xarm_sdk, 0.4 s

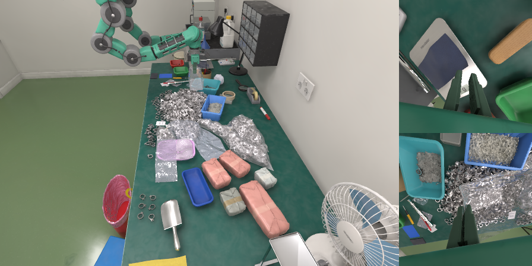R 413 -181 216, 0 0 -100, 1 -100 0, 1. L 488 355 68, 20 15 -97, -77 -59 -25, 16. Base. Camera 297 -1498 840, 9 75 -65, 99 -11 1
right.set_servo_cartesian([413.0, -180.8, 216.3, -179.9, -0.2, 0.6])
right.set_gripper_position(12)
left.set_servo_cartesian([488.1, 355.1, 67.6, -165.8, -0.2, -52.3])
left.set_gripper_position(132)
base.move(0.0, 0.0, 0.0)

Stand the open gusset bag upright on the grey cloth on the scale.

right.set_servo_cartesian([413.1, -180.5, 216.3, -179.9, -0.2, 0.6])
right.set_gripper_position(0)
left.set_servo_cartesian([448.2, 387.6, 139.4, -171.6, 0.1, -40.7])
base.move(0.0, -0.1, 0.0)
